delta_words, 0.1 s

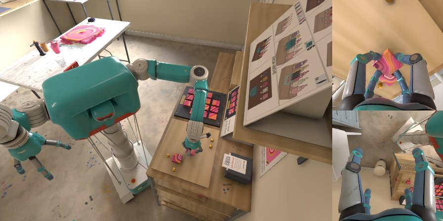R -422 513 236, 1 100 1, 83 -1 56, 126, tips 0 -73 123, 72 0 123, 0 72 123, -72 0 123. L 106 870 439, 0 100 0, 89 0 -45, 45, tips 0 30 123, 29 0 123, 0 -29 123, -30 0 123. Base. Camera 1781, -3 76 64, 100 4 0

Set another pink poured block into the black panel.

R away 1 L right 26 up 3 away 49 cw 9 tipleft 1 close 15t500491498i487500496m500513496r513500496 B500500500
